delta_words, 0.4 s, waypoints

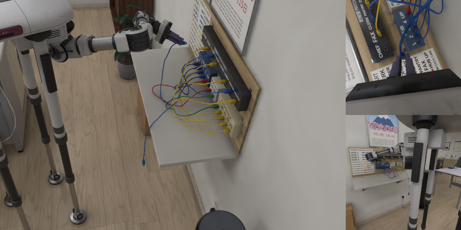R 116 970 1553, 90 30 -30, -28 95 12, 12. Base. Camera 1988, 6 69 72, 100 -8 0

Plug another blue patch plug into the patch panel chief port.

R right 36 up 28 near 30 tipnear 7 cw 12 tipright 14 close 12 B500500500
